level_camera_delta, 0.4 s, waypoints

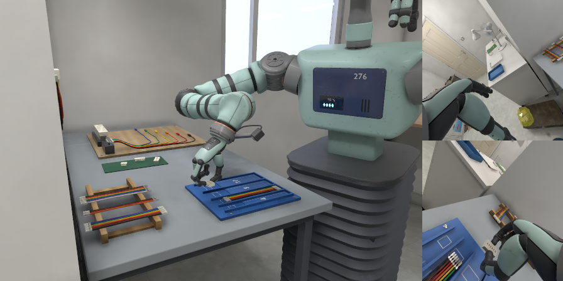R -8 286 666, 0 100 0, -82 0 -57, 5, tips 15 26 90, 16 51 91, 6 37 55. L 291 -56 484, 0 100 0, 68 0 74, 81, tips 13 10 103, 18 -89 104, 3 -90 105. Base. Camera 330, 0 25 97, 100 0 0

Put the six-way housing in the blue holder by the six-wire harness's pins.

R517514479499515501495t501503499i500497499m500500500 L501500500 B500500500
